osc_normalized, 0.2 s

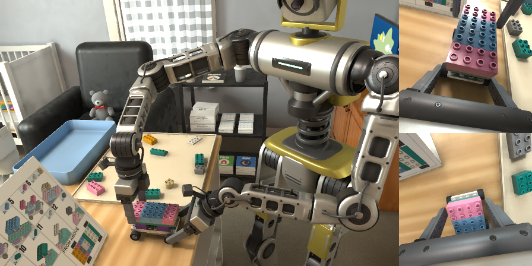R 507 -189 76, 0 0 -100, -76 -65 0, 76. L 438 -107 22, 51 -57 -64, -75 -66 0, 89. Base. Camera 787 502 686, -53 -71 -47, -78 62 -6

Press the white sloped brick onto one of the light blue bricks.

[-0.002, -0.025, 0.137, -0.001, 0.000, 0.028, -0.39, 0.000, 0.000, 0.000, 0.000, 0.000, 0.000, -0.27, 0.000, 0.000, 0.000]
